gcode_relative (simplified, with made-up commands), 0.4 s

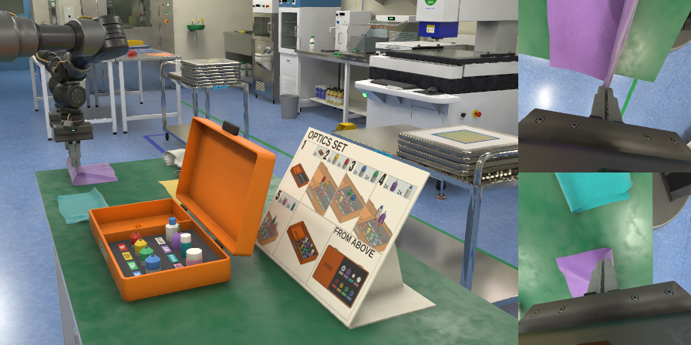R 437 -21 73, 0 0 -100, -92 38 0, 2. L 530 192 74, -1 0 -100, -93 38 1, 2. Base. Camera -403 -1617 543, 69 67 -28, 69 -72 0

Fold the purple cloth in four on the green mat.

T1 G91 G1 X29.2 Y-12.4 Z-16.9 A0.0 B0.0 C0.0 S0.3
T2 G91 G1 X28.7 Y-12.0 Z-16.9 A0.0 B0.0 C0.0 S1.0
